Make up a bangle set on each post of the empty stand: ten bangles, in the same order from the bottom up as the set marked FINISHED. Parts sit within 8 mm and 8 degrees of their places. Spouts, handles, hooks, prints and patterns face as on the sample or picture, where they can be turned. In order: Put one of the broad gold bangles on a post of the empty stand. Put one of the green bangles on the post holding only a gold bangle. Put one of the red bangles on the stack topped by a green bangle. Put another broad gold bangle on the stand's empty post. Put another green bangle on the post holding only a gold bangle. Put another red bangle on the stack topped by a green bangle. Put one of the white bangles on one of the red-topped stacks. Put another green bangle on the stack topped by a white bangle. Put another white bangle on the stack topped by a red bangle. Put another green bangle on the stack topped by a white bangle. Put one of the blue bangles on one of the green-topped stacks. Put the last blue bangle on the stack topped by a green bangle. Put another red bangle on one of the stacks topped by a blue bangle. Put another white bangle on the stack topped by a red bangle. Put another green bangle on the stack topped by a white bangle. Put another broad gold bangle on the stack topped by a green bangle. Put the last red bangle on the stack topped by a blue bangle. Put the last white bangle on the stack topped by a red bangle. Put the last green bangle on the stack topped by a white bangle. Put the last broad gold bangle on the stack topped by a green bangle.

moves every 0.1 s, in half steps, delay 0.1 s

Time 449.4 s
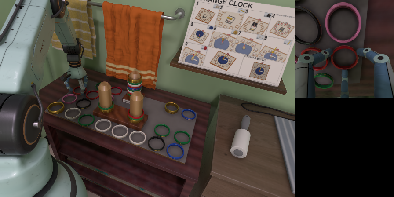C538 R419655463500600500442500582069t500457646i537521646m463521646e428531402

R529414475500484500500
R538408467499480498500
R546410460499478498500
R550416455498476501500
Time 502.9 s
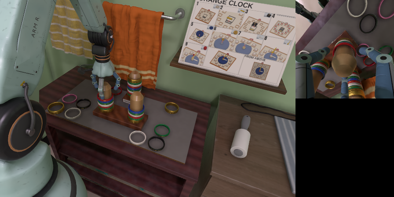C538 R461621425500600500506500600084t500449646i543525646m457525647e447492367

R433432487500510500500
R413456485500510500500
R402480483498510501500t500501500i499499500m501500500
R399504480498512501500t500505500i494497500m506497500
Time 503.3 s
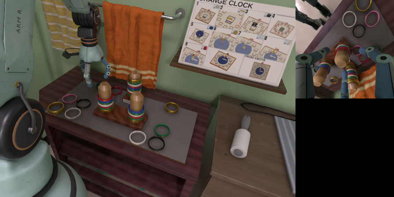C538 R446608422501600501513499599084t500449646i543525646m457525647e440486357

R402524483498512501500t500501500i499500500m501500500
R416552486501512502500t500501500
R434576489501512502500t500499500i502501500m498501500
R464594494499512503500
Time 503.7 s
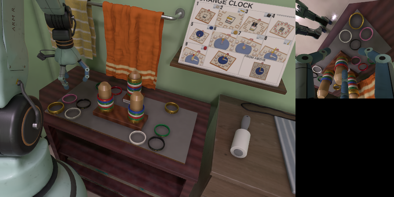C538 R428613419501600500521499598080t500452646i541524646m459524647e435487360

R486602499499510503500
R497606499500510500500
R500602500500508500500
R500584500501506502500
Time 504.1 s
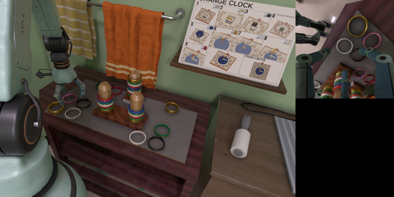C538 R423638418501600499530500595081t500451646i542524646m458524647e431500380

R500560500503504501500
R500534500
R500514500
R500504500500500500500
